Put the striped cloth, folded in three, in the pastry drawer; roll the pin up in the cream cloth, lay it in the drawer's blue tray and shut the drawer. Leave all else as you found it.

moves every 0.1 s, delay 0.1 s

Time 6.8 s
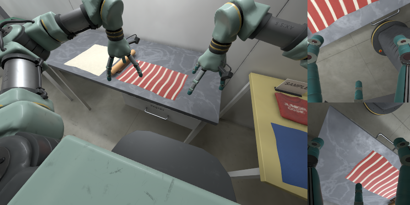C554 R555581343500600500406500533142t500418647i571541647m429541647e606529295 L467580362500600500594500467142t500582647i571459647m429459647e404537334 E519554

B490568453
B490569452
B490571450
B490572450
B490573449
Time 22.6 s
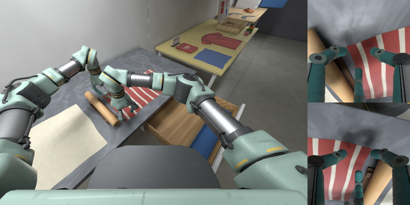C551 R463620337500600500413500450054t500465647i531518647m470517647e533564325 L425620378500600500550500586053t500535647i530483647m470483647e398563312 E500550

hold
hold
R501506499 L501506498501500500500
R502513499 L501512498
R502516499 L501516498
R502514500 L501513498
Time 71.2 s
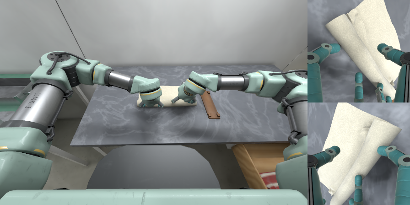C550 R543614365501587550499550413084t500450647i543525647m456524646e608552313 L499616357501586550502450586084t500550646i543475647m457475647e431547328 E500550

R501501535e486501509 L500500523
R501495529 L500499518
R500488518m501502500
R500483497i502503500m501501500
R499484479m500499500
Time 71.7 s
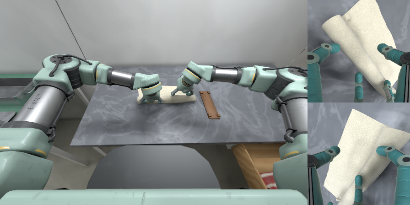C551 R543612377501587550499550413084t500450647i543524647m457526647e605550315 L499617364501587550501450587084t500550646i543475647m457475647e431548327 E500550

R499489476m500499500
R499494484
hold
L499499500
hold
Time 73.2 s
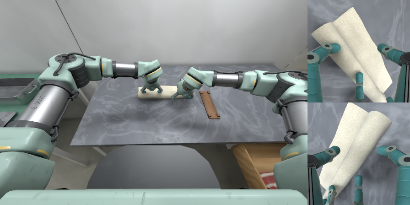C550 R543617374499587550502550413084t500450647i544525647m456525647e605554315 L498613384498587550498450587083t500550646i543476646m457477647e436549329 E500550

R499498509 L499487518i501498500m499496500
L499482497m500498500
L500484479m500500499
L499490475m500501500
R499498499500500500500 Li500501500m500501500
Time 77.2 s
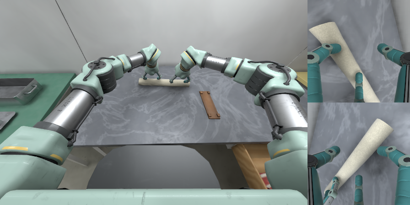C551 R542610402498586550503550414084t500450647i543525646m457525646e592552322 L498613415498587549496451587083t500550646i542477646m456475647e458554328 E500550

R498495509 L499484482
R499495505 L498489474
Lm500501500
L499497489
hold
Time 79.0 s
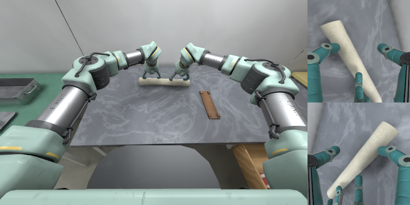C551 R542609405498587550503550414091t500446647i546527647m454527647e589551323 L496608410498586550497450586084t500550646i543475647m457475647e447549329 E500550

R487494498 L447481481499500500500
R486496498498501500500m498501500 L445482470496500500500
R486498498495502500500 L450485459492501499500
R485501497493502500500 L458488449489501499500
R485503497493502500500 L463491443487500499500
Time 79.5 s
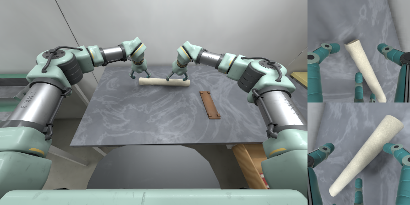C551 R537607405499588548502548412108t500438647i553531646m446531646e585550325 L477602400498588547497453588084t500550646i543475647m457475647e423542325 E500550

R484504497493502500500 L465492440487500500500
R485504497493502500500 L466493439487500500500
R484504497492502500500 L466493439487501500500
R484504497492502500500 L467493439487501500500
R484504497492503500500 L467493439487500500500
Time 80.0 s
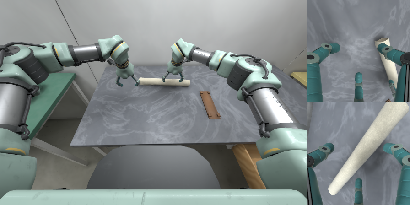C551 R531610404500593538499538407108t500438647i553531646m446531647e575550327 L463599377499595531497469595084t500550646i543475647m457475647e404537317 E500550

R485504497493503500500 L467493440487500500500
R485504497493503500500 L467493440487500500500
R485504497493502500500 L467493440487501500500
R486504497493502500500 L468493440487501500500
R487503497494502500500 L468493441487501500500
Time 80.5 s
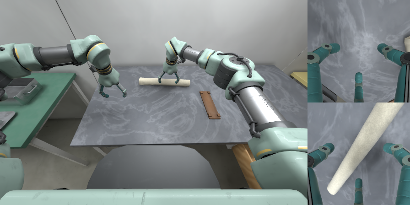C551 R525612404501596528496528404108t500438647i553531646m446531647e563550329 L449597352499599515498485599084t500550646i543475647m457475647e388534306 E500550

R489503497494502501500 L471494445488500500500
R491502496 L475494452489500500500
R494501497497501501500 L484496467
L492497482
L498498493498500500500
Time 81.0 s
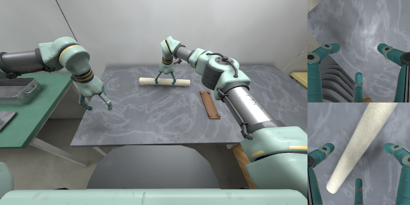C550 R521613403501598521494521402108t500438647i553531646m446531647e556551329 L439596333500600501498499600084t500550646i543475647m457475647e379534296 E500550

hold
hold
hold
hold
L502498499
R503499497 L503499500
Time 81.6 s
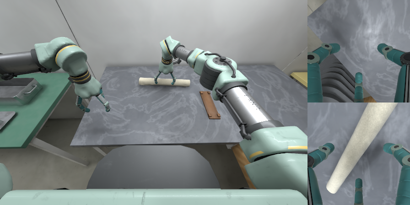C551 R520614403501598521493521402108t500438647i553531646m446531647e555551329 L438596332500600500498500600084t500550646i543475647m457475647e379534296 E500550

R504499497
L503499500
hold
hold
hold
R501507500t500508500i494496500m506496500
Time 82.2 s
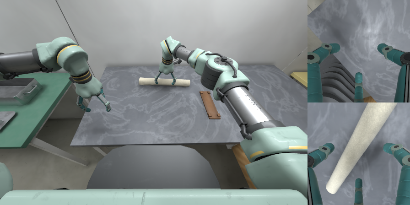C551 R521614403501598521493521402108t500438647i553531646m446531647e556551329 L439596333500600500498500600084t500550646i543475647m457475647e379534296 E500550

R502516502500500499500t500513500i489494500m511494500
R502524503i489494500m511494500
R501525503i489494500m511494500
R501523502t500503500i490494500m510494500
R501518501t500503500i490494500m510494500
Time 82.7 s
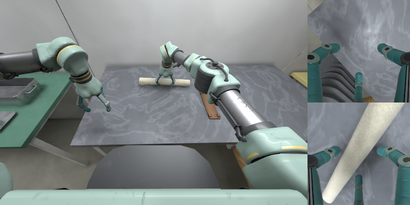C551 R521622405502598520494520402077t500451647i539523646m461523647e550556329 L439596333500600500498500600084t500550646i543475647m457475647e379534296 E500550

R502511500t500508500i490494500m510494500
Rt500512500i490494500m510494500
Rt500512500i490494500m510494500
R501499496t500512500i495497500m506496500
Rt500501500i495496500m505496500
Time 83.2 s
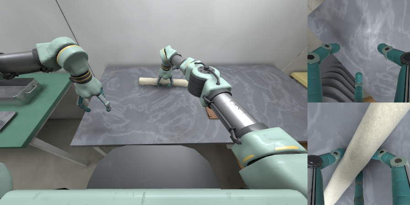C551 R521625406502598521493521402054t500461648i527517647m472518647e546558328 L439596333500600500498500600084t500550646i543475647m457475647e379534296 E500550

Ri495495499m505495499
Rt500508498i494495498m506495498
Rt500520495i483489492m517489492
Rt500529491i474483485m527483485
Rt500531488i472481482m529480482
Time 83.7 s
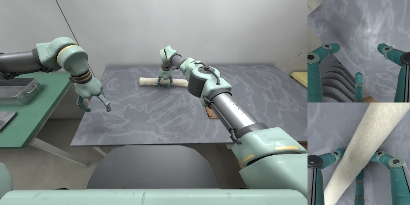C551 R521626406502598521493521402046t500461647i521517646m479517646e546558328 L439596333500600500498500600084t500550646i543475647m457475647e379534296 E500550

Rt500531488i477481484
Rt500532488i482481487m517481487
hold
hold
Rm515481488
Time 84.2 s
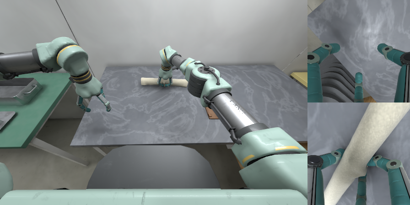C551 R521626406502598521494521402036t500461647i512516642m489517642e546558328 L439596332500600500498500600084t500550646i543475647m457475647e379534296 E500550

R502494495
R502485493
R503474489
R505464484
R508460478
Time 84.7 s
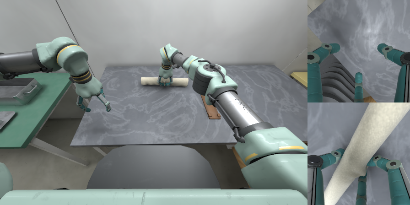C551 R521620404502598521493521402036t500461647i511516642m489517642e553554329 L439596332500600500498500600084t500550646i543475647m457475647e379534296 E500550

R514460468i484481488
R521462459
R530466452
R538471451499499501500
R547478453498494500500
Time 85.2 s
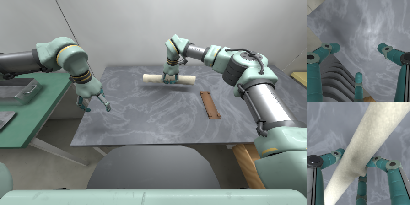C551 R530606389502598521494522403036t500461647i510517642m489517642e579544326 L439596332500600500498500600084t500550646i543475647m457475647e379534296 E500550

R554485457497488499500
R560492462496484499500
R563499466495482499500
R565502469495482499500
R565504471495482499500
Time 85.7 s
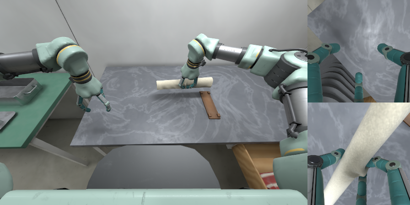C551 R553604374500599517513517402036t500461647i509517642m490517642e604541315 L439596333500600500498500600084t500550646i543475647m457475647e379534296 E500550

R565504472496482499500m515481488
R565505472496483498500
R564504472496483498500
R564504472496483498500
R564504472495482499500t500532488
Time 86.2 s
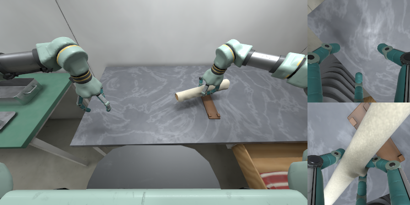C551 R579607363498599511537511408035t500461647i509517642m490517642e622541301 L439596333500600500498500600084t500550646i543475647m457475647e378534296 E500550

R564505472495482499500
R564505472496482498500
R564504472496483498500
R564504472496483498500
R563504472496483499500
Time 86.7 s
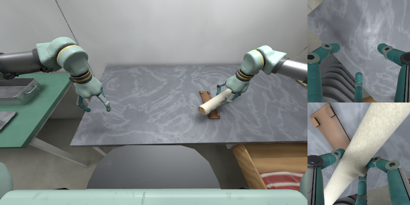C550 R605609353498600504559504419035t500461647i509517641m490517642e634542285 L439595333500600500498500600084t500550646i543475647m457475647e378534296 E500550

R559504474496484499500
R551503477497486499500
R534501484498490499500
hold
hold
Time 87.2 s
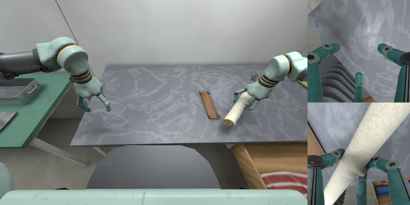C550 R624612345499600500572501431035t500461647i509517641m490517642e639542276 L439595333500600500498500600084t500550646i543475647m457475647e378534297 E500550

R500497499
hold
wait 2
B500500499
B500499496
B500499493
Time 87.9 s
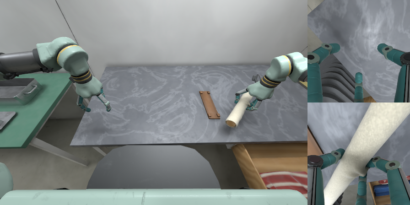C550 R624612345499600500572500431035t500461647i509517641m490517642e639542276 L439595333500600500498500600084t500550646i543475647m457475647e378534297 E500550

B500499491
B501499489
B501498487
B501497485
B500497483
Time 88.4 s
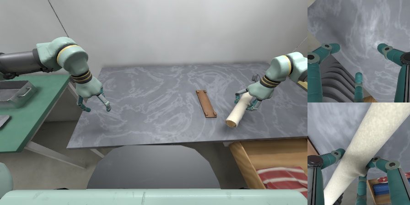C550 R624612345499600500572500431035t500461647i509517641m490517642e640542275 L439596333500600500498500600084t500550646i543475647m457475647e379534297 E500550

B500497482
B500498482
B501498483
B501498483
B501497483
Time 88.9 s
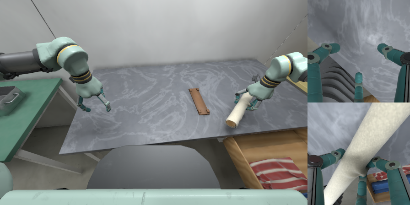C550 R624612345499600500572500431035t500461647i509517641m490517642e639542275 L439595333500600500498500600084t500550646i543475647m457475647e379534298 E500550

B500497484
B500498486
B500498489
B500499491
B500499493
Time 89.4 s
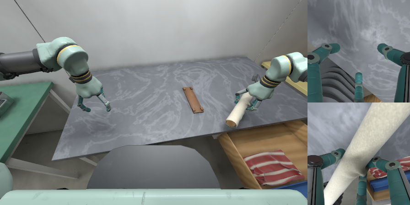C550 R624612345499600500572500431035t500461647i508517641m490517642e639542275 L439595333500600500498500600084t500550646i543475647m457475647e378534297 E500550

B501500495
hold
B500500498
B500499497
B500499494
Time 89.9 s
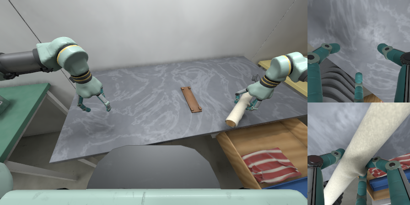C551 R624612345499600500572500431035t500461647i508517641m491517642e639542275 L439596333500600500498500600084t500550646i543475647m457475647e379534296 E500550

B500498491
B500498488
B501498486
B501498485
B500497484
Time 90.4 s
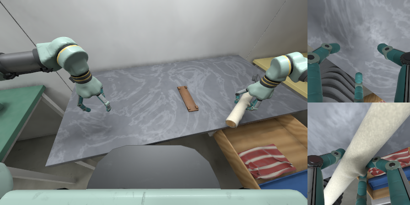C550 R624612345499600500572500431035t500461647i508517641m491517642e639542275 L439595333500600500498500600084t500550646i543475647m457475647e379534297 E500550

B500497483
B501498482
B501498482
B500497483
B500497484
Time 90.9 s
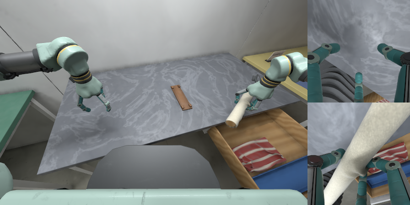C550 R624612345499600500572500431035t500461647i508517641m491517642e639542276 L439595333500600500498500600084t500550646i543475647m457475647e378534297 E500550

B501498485
B501498486
B500498489
B500499492
B500500494
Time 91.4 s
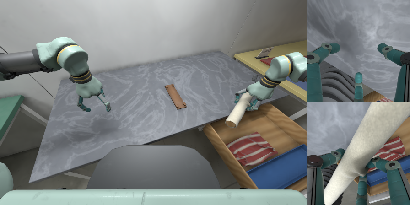C551 R624612345499600500572500431035t500461647i508517641m491517642e639542275 L439596333500600500498500600084t500550646i543475647m457475647e378534297 E500550

hold
B500499495
B501497485
B501495469
B501493453
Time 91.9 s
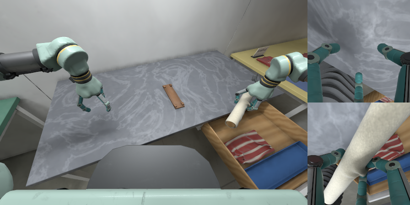C550 R624611345500600500572500431035t500461647i508517641m491517642e641542274 L439596333500600500498500600084t500550646i543475647m457475647e380534298 E500550

B501491441
B502490432
B502489426
B502489424
B502489426
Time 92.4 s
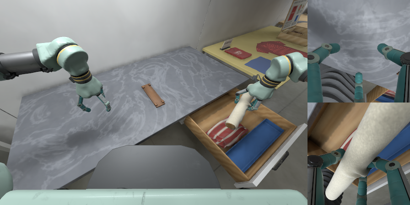C550 R624612345499600500572500431035t500461647i508517641m491517642e639542276 L439595333500600500498500600084t500550646i543475647m457475647e378534296 E500550

B502490432
B501491442
B501493455
B501495470
B501498486
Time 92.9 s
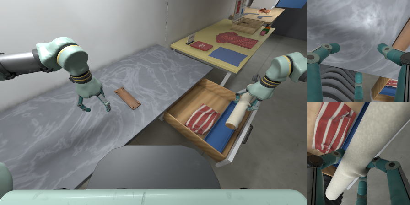C550 R624612345499600500572501431035t500461647i508517641m491517642e639542275 L438595333500600500498500600084t500550646i543475647m457475647e378534297 E500550

hold
hold
hold
hold
hold
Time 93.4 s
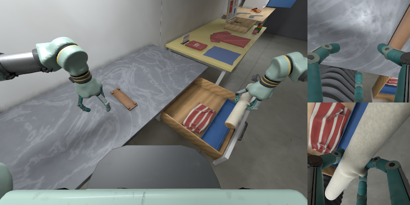C550 R624611345500600500572500431035t500461647i508517641m491517642e639542276 L439596333500600500498500600084t500550646i543475647m457475647e379534296 E500550

hold
R498497499
hold
hold
hold
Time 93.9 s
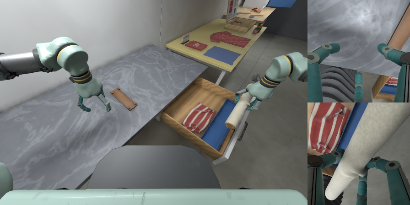C550 R624612345499600500572500431035t500461647i508517641m491517642e639542276 L439595333500600500498500600084t500550646i543475647m457475647e378534296 E500550

hold
hold
hold
hold
hold
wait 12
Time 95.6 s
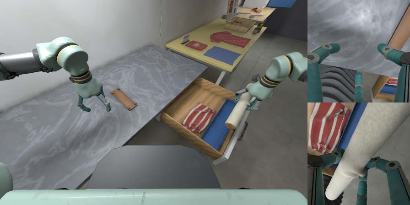C550 R624612345499600500572500431035t500461647i508517641m491517642e639542276 L439595333500600500498500600084t500550646i543475647m457475647e378534296 E500550

R499499499
R498512500
R497528501
R495547503500499500500
R495560503
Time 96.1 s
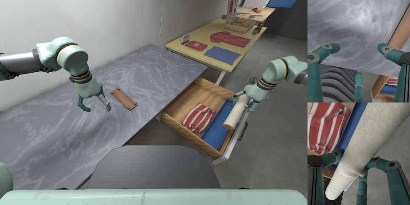C550 R623619345499600500572500431035t500461647i508517641m491517642e638545278 L439595333500600500498500600084t500550646i543475647m457475647e378534297 E500550

R495568503
R496571502
R497570501
R498567499
R499556498501500499500
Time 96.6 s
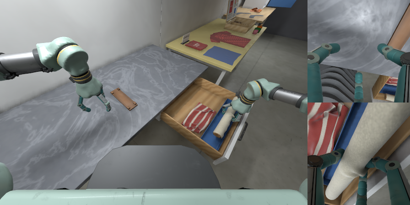C550 R622648347499600499573500432035t500461647i508517641m491517642e634558284 L439596333500600500498500600084t500550646i543475647m457475647e378534296 E500550

R499542498
R499528499
R499519499501500500500
R499514499
R499512499m513480489
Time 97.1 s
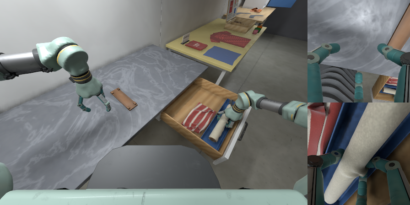C550 R622662347500600500573500432034t500461647i508516641m492517641e631565287 L439595333500600500498500600084t500550646i543475647m457475647e378534296 E500550

hold
R499503499
hold
L499499499
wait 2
R499500499t500529490i490484492m510484492
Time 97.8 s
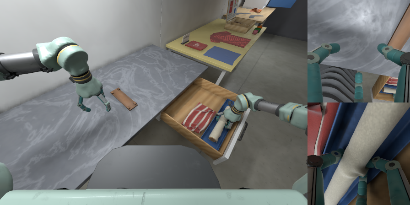C550 R622664347500600500573500432034t500461647i508516641m492517641e630567288 L439596333500600500498500600084t500550646i543475647m457475647e378534297 E500550

Rt500516495i505492500m495492500
Rt500500499i522503505m478503505
Rt500494500i529506505m471506506
Rt500493500i529505503m470505504
Rm479504501
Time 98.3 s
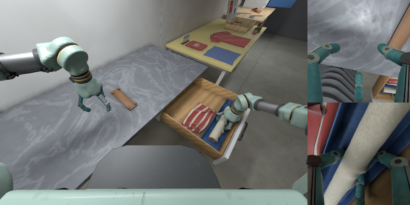C550 R622665347500600500573500432065t500457647i534521647m466521647e630567288 L439596333500600500498500600084t500550646i543475647m457475647e378534297 E500550

Rt500498500i505502500m493501500
Ri499501500m501500500
Rt500501500i497500500
Rm503499500
hold
hold
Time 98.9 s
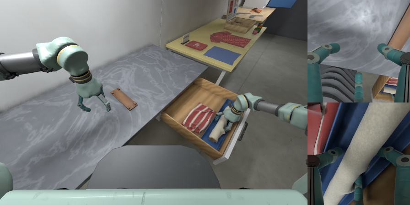C550 R622665347500600500573500432073t500456647i538522647m461522647e630567288 L439595333500600500498500600084t500550646i543475647m457475647e378534296 E500550

R499490498
R499476498
R498458497
R496443496
R496434493
R497431490e514465482
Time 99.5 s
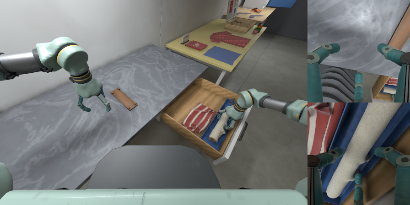C550 R621655346500600500573500432072t500456647i538522647m461522647e633561285 L439596333500600500498500600084t500550646i543475647m457475647e378534296 E500550

R500439481501503502500
R504454467502509505500
R508470452504515508500
R512482440505519511500
R514489434506520512500
